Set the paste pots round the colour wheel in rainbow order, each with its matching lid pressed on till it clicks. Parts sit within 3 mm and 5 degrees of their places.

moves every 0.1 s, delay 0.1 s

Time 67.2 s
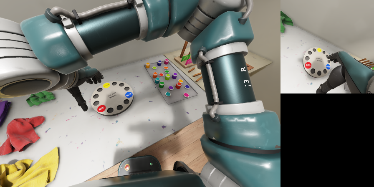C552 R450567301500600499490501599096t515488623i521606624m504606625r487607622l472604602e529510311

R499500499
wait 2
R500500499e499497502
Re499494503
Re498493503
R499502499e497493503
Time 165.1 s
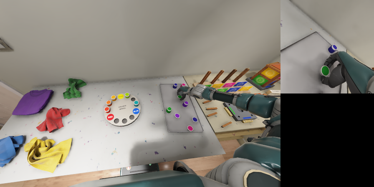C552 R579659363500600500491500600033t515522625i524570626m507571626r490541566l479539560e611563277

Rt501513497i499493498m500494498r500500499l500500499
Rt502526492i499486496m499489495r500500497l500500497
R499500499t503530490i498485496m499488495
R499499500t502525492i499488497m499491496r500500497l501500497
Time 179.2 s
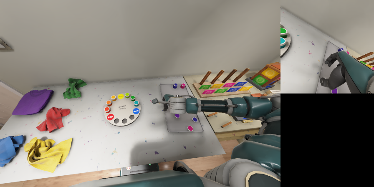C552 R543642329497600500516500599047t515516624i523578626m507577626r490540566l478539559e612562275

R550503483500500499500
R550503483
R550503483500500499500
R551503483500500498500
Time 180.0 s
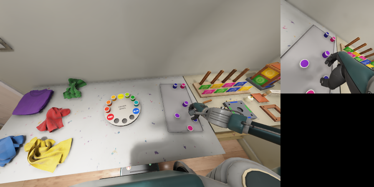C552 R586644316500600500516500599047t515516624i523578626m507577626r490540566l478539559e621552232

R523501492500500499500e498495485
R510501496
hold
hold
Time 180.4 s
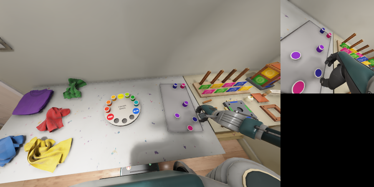C552 R593645314500600500516500599047t515516624i523578626m507577626r490540566l478539559e620550227

R499500500
R499502500
R499510500
R498519500
R498526500
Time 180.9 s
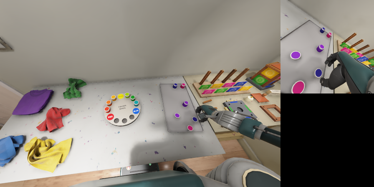C552 R593649314500600500516500599047t515516624i523578626m507577626r490540566l478539559e620551230

R499527501
R499521501
R499513499
R499506499
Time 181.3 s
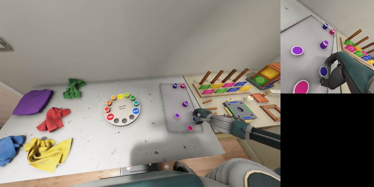C552 R593658314500600500516500599047t515516624i523578626m507577626r490540566l478539559e621554236

hold
hold
R499499499
Rt500503500i500496500m500497500
R499500499t500508500i500491500m500494500
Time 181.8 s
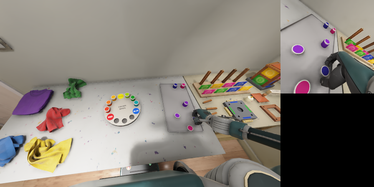C552 R593658314500600500516500599046t515517624i523577626m507577626r490540566l478539559e621554237

R500502499t500510500i500494500
Rt500504500i500494500m500494500
Ri500498500m500495500
Rt501512497i499491498m499494498r500500499l501500499
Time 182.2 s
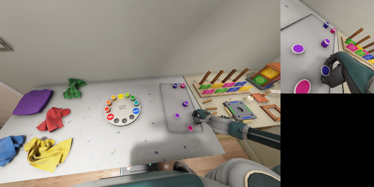C552 R593659314500600500516500599033t515522624i524570626m507570626r490540566l478539559e621554237

Rt502526492i499486496m499489495r500500497l501500497
Rt503533488i498483495m499487494
R499498500t503530489i498485495m500488495r500500497
R499491500t503529490i498484495m500488496r500500497l500500498
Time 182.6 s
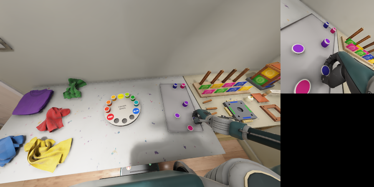C552 R593659314500600500516500599028t515525624i524569625m506568624r490540563l479540556e621554237

R499481499t502521494i498487497m500491497l501501498
R499467499t501520495m500492498r500500497l501501498
R498457503500499500500t501518495i498489497r500500497l500501498
R495459517500497500500t501516496i499489497m500494498l500500498
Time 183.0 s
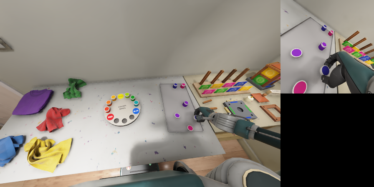C552 R593646315500600500516500599029t515525624i524569626m506568625r490540560l479541554e620550230

R492468532500496500500t502514497i499491498r500501497l500500498
R489482544500496500500m500495498l500501498
R488492550500496500500
R487498552500495500500t502516496r500501499
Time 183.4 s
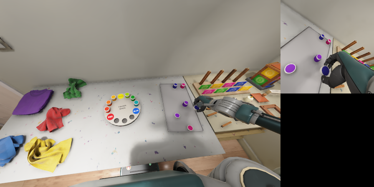C552 R588638334500600500509500600030t515524624i524569626m506568625r490541557l478542551e621552240

R487498551500495500500
R487498550500495500500
R488498550501496500500t502516496i498490498r499501499
R488499550501496499500t502517495m500494498
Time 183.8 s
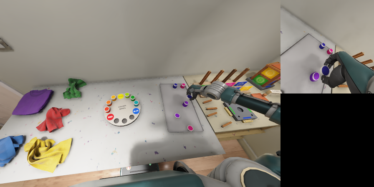C552 R584637353500600500503500600029t515524624i524569626m506568625r490542556l478542551e618558259

R488499550501495499500t502518495i498489497
R487498550501495500500e482506543
R488498550501496500500r500501500
R488498549500496500500t502518495m500493498
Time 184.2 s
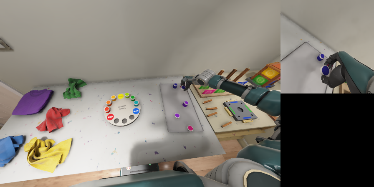C552 R579637375500600500496500600029t515525624i524569626m506568625r490543556l478542551e610561278

R488499546500496500500t502519495i499488497
R491498535501497499500t502520495
R494498522501498499500
R497498510501499500500
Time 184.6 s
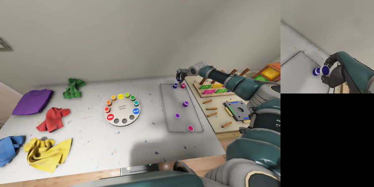C552 R576637391500600500491501600029t515525624i524569626m506568625r490543556l478542551e602564290

Rt503518495
hold
Rt503516496i498489497m501494498
R499501498t502516496
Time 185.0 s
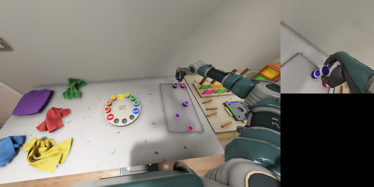C552 R576637392500600500491500600029t515524624i524569626m506568625r490543556l478542551e601564291

R499509498i498490497m500495499
R499519499
R498525499
R498526499
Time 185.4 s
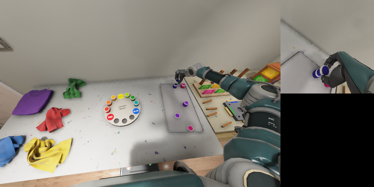C552 R576644392500600500491500600029t516525624i524569625m506569625r490543556l478542551e600567292

R498520498
R499513498
R499508498
R499506499e496501503
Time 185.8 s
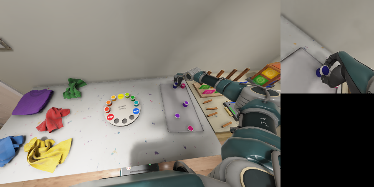C552 R575651392500600500491500600029t516525624i524569625m506569625r490543556l478542551e598571293

R499503499
R499501499t501517495i498488497m500494498
hold
Rt502518495
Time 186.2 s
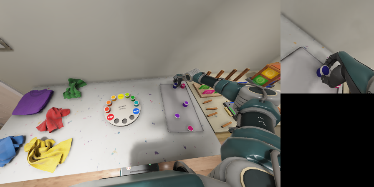C552 R576652392500600500491500600029t515524624i524569625m506568625r490543556l478542551e597571294

Rt502515497i498491498m500495499
R499499498t501505499i499497499m500498499
R499498498t500499500i500501500m500501500
R499500498t500499500
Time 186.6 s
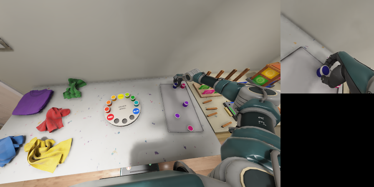C552 R576652392500600500491500600031t516523624i524570625m506569625r490543556l478542551e598570294

R499502499t500498500i500502500m500502500
R499506499t500498500i500502500m500503500
R498508498t500495500i500505500m500507500r500499501l500499501
R498505499r500500503l500498504
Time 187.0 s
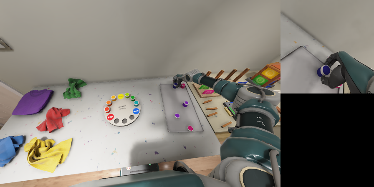C552 R575655392500600500491500600037t515520624i524573625m506572625r490543556l478541551e597572294

Rr500498506l500499503
R499499498r500499503l501499505
Rr500497504l501499504
Rr500498503l501499504
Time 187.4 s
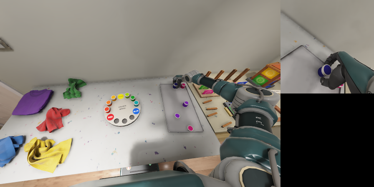C552 R575655392500600500491500600044t515517624i524576625m506576625r490541561l479539557e597572294

Rr500499503l500500502
Rr500500502l500500502
R498498499
Rr500501502
hold
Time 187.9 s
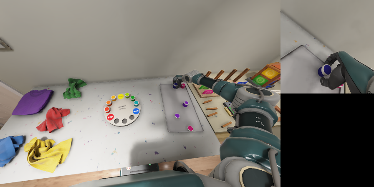C552 R575655392500600500491500600044t515517624i524576625m506576625r490540565l478539560e597572294

hold
R499500498t500505500i500495500m500495500
R499501497t500510500m500490500
R499501497t500506500i500495500m500494500
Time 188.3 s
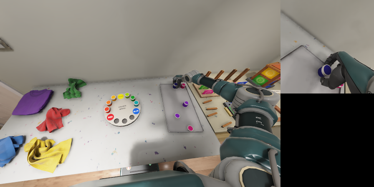C552 R575656392500600500491500600036t515521624i524572625m506572625r490540566l479539560e597572294

R499500498t500504500i500495500m500496500
Rt500498500i500495500m500501500
R499498498t501512497i499494499m500494498r500500499l500500499
R499491498t502527491i498489496m500488495r500500497l501500497
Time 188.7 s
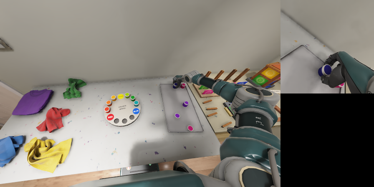C552 R575656391500600500491500600030t515523624i524569626m506569625r490540566l478539560e597572294

R499480498t503533489i498487496m500486495
R499464498t503529490i498486496r500500497
R496453496500499500500t503529490i498484496m500486495r500500497l501500497
R484455488t502527490i498485496
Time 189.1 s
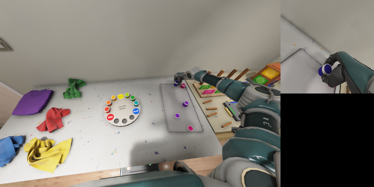C552 R574640391500600500490500600027t516527624i524569625m506568624r490540562l479539556e600567291

R471466477500498500500t502525491i498486496m500487495r500500497e512483489
R461481470500498500500t502524492i498487496m500488496r500500497l500500498
R457494466500498500500t502525492l500500498
R455502465499497500500t502523492r500501497l500501498
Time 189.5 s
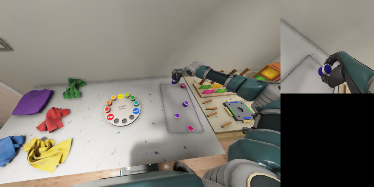C552 R558633378500600501487499599027t516526624i524569625m506568625r490540559l479539553e605562286

R455503465t501522493i498488497m499489496
R456502465500498500500t501521493i498489497l500501499
R456502465500498500500t501521494m499490497r499501499l500501499
R455503465500497500500e495504506
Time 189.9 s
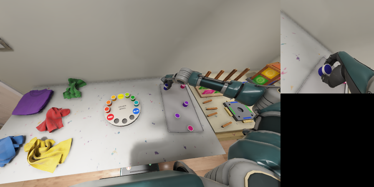C552 R542634366500600501484499599027t516526624i523570625m505568625r490541557l479541552e605564286

R455503465e493503509
R455503465499498500500r500501499l500501499
R456503465499497500500
R455503465500497500500r500502499
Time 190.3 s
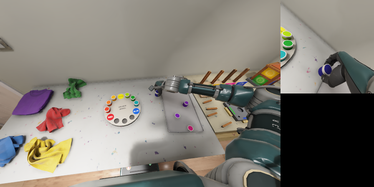C552 R521636349500600500480500598027t516526624i523569625m505567625r490542556l478542551e601567291

R455502465500498500500
R455502465500498500500r500501500e478511520
R455502465500497500500
R456503465
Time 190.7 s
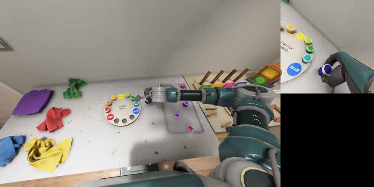C552 R505637337500600501477499597027t516526624i523569625m505567625r490543556l478542551e592573299

R456503465499498500500
R456503465499497500500e462516521
R458502467
R468502474500498500500
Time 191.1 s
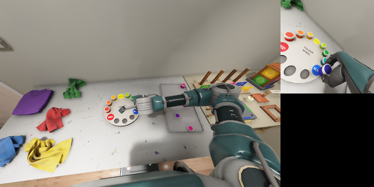C552 R487638322500600500474500597027t516526624i523569625m505567625r490543556l478542551e576580308

R479501483
R490501491
hold
R499500499
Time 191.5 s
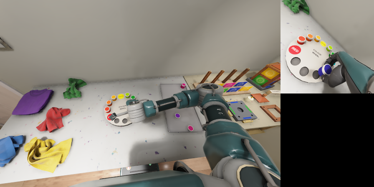C552 R482638318500600500473500596027t516526624i523569625m505567625r490543556l478542551e570583310

hold
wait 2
Rt500521493m501490496
hold
hold
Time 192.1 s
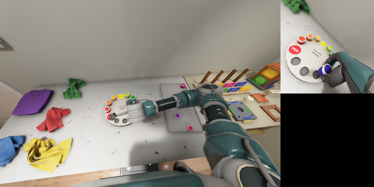C552 R481638318500600500473500596027t515526624i523569625m506568625r490543556l478542551e570583310

R500511498t501523493i499488497m500489496
R500521498t500516496i499492498m500492497
R501527498e501511494
R500527498501500500500e500510495
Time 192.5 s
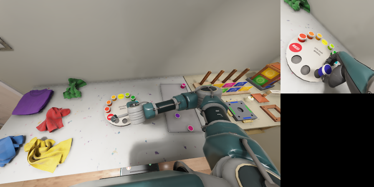C552 R482645318500600500473500596028t515526624i524569625m506568625r490543556l478542551e570587308

R500522498e499509496
R499515498
R499510499
R499508499
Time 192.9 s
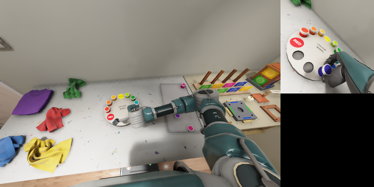C552 R482653317500600500473500596028t514525624i524569625m506568625r490543556l478542551e570590307

R499505499
Rt502517495
hold
hold
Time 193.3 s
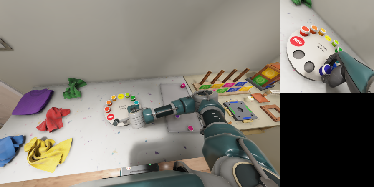C552 R482654318500600500473500596028t514526624i524569625m506568625r490543556l478542551e570590307

Rt501509498i500496499m500496499
R500499499t499500500i500499500m500499500
Rt500499500i500501500m500501500
R499499499t500499500i500502500m500502500
R499498499t500499500i500503500m500502500
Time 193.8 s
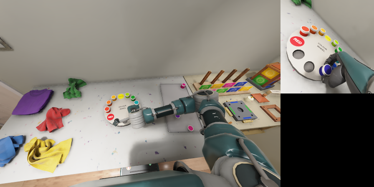C552 R482654317500600500473500596031t514523624i524570625m506569625r490543556l478542551e570590307

R499495499t500498500i500503500m500503500
R499484499500500501500t500494500i500506500m500506500r500498503l500499503
R500474498i500504500r500499503e505487504
R502477493499500502500m500504500r500498506l501498506e507488502
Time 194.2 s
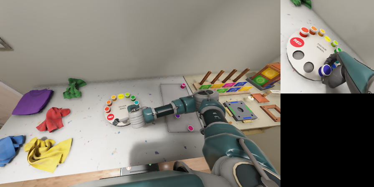C552 R482650317499600500474500596040t514520624i524575625m506574625r490542557l478541552e571588307

R504489486499500502500t501498500l500499504
R505500484499500503500l500500503
R504506485r500500502l500500502
R502509490r500500502
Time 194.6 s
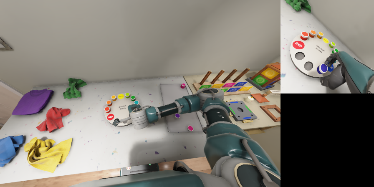C552 R484646313495600499474500596044t515517624i524577625m506576625r490541562l478540557e574588305

R500510495r500500502
R499511498r500500502l501500501
R500512496m500501501
R500515495r500499501
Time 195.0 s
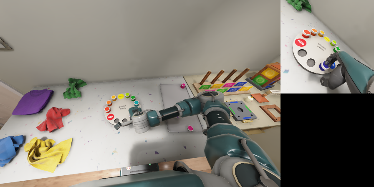C552 R484649311495600500474498596043t515517624i524576625m506575624r490541565l478540558e574590305

R500516495i500501501r500499501l500499501
Rm501502502
Rm501503503
Ri500502501
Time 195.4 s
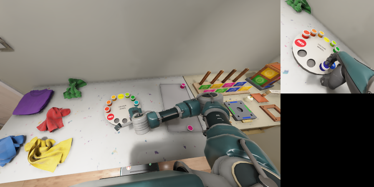C552 R483649312494600503474496596043t515517624i524576625m506575623r490540566l478539560e574591305

hold
R500514496t500499500i500504501m501505503
R500504498m501505504e501495502
R500494500m501506504e502490505
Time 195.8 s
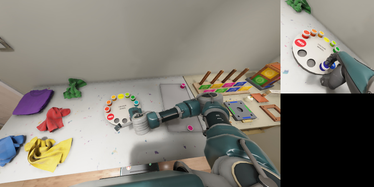C552 R484649311495600502474497596045t515517624i524577625m506577625r490540566l478539560e574590305

R501486501m501505503e504488504
R505481501i500499500e509486502
R520479501m500498498e524480495
R536481503500500499500m500497498
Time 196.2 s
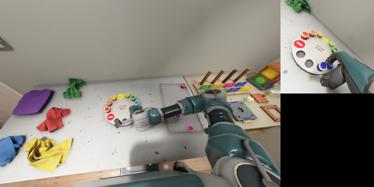C552 R488642311495600499474500596048t515516624i524579626m507581627r490540566l478539560e579585305

R546489504
R550498505500500499500
R551504505e549475460
R550505505500500499500
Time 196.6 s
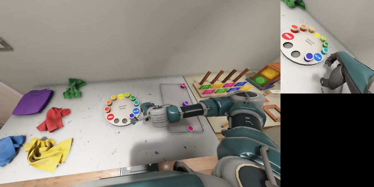C552 R508640314497600499473500596047t515516624i524578626m507578626r490540566l478539560e599575291

R550504506
R550504506500500499500
R551504506501500499500
R551504505501500498500
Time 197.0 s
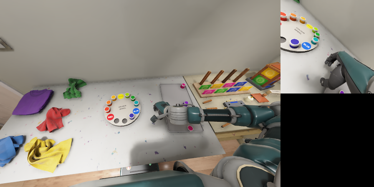C552 R530642317498600500473500596047t515516624i524578626m507578626r490540566l478539560e613565271

R550504505
R550504506
R550504506500500499500
R547504505
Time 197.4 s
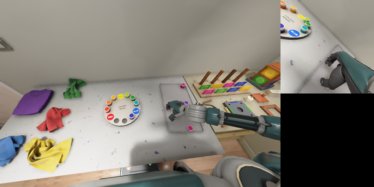C552 R555644320500600500473500596047t515516624i524578626m507578626r490540566l478539560e620558253

R536503504
R524502502
R511500501
hold
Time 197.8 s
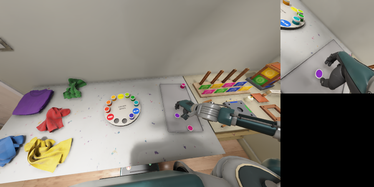C552 R564645321499600500473500596047t515516624i524578626m507578626r490540566l478539560e620554246

hold
hold
R498511499
R498521499
R499527500
